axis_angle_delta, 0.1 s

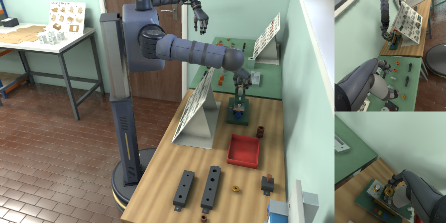R 538 -93 933, 0 1 -100, 96 -29 -1, 20, tips 14 28 124, 24 63 125, 5 63 125, -9 41 58, -21 41 53. L 418 399 1094, 0 0 -100, -33 94 0, 57, tips 15 -11 124, 24 -82 125, 6 -83 126, -10 -40 66, -21 -40 59. Base. Camera -6 -1329 1672, 9 82 -56, 99 -13 -4

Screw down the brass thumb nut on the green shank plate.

right position: 0.0 0.0 0.1; rotation: -0.02 0.00 -1.00 27.1; gripper: 0.6; thumb: 0.2 1.6 -0.5; index: -0.1 -0.6 -0.2; middle: 0.0 -0.6 -0.3; ring: -0.1 0.1 -0.1; little: 0.0 0.1 -0.2
left position: 0.0 0.0 0.0; gripper: 5.6; thumb: 0.0 0.0 0.0; index: 0.0 0.0 0.0; middle: 0.0 0.0 0.0; ring: 0.0 0.0 0.0; little: 0.0 0.0 0.0
